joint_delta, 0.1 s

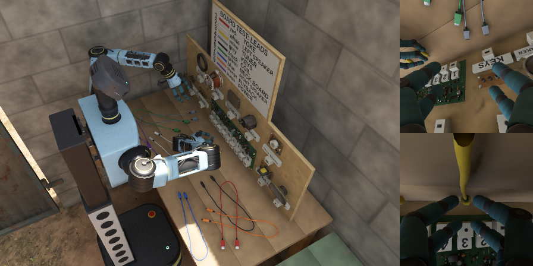R joints 77 3 -125 93 7 -71 28, 505 69 27, 83 20 -52, -23 97 0, 17, tips 18 -17 130, 19 16 129, -19 13 130, -19 -14 130. L joints 70 82 -70 124 82 -64 -77, 473 275 196, 41 -24 -88, 50 87 0, 65, tips 19 41 131, 19 -40 131, -19 -41 131, -19 41 131. Torso joints 706. Base. Camera -48 -882 1318, 31 59 -75, 88 -47 0

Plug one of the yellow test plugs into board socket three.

R503499505490513513490505t500498501i500503502m500506502r500494502 L500500500499500500500501t500500500i500500500r500500500 B500500500
